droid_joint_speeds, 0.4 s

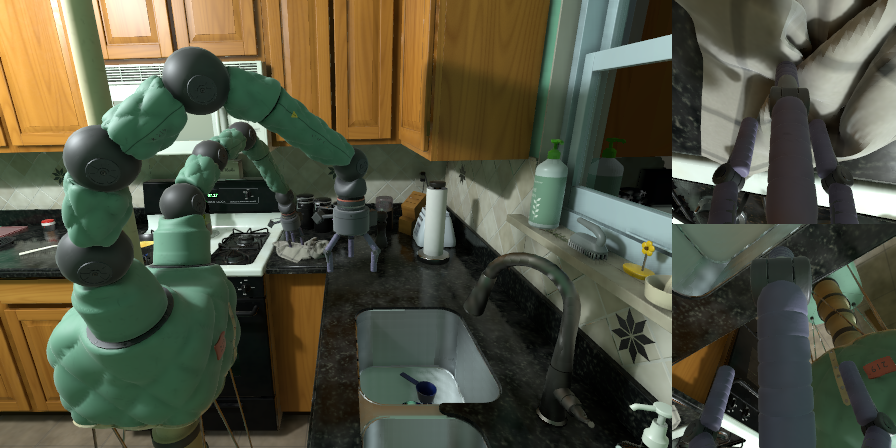R joints -27 24 25 85 -22 56 40, 495 23 485, 0 0 -100, 0 -100 0, 102. L joints 70 35 9 83 -15 20 -36, 249 771 267, 10 24 -97, 39 -90 -18, 50. Torso joints 381. Camera 483 -767 842, -3 95 -30, 100 2 -2

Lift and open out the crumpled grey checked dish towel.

[0.00, 0.00, 0.00, 0.00, 0.00, 0.00, 0.00, 0.00, 0.00, 0.01, 0.00, -0.01, 0.00, 0.01, 0.01, 0.90, 0.000]
